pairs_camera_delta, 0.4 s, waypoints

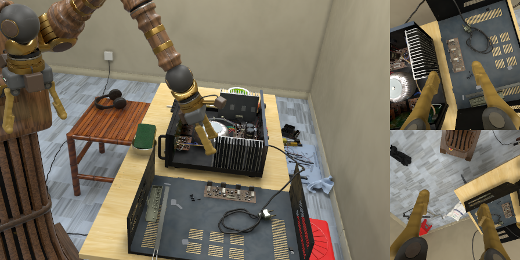R -348 -23 811, -7 86 51, 78 -27 56, 100. L 45 33 1061, 42 81 42, -11 51 -85, 69. Camera 760, 7 -86 -51

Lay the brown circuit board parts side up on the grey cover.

R: position x=+0 y=+0 z=+0 rotation rx=+0.0 ry=+0.1 rz=-0.1 | L: position x=+0 y=-1 z=-1 rotation rx=+0.1 ry=-0.1 rz=-0.1
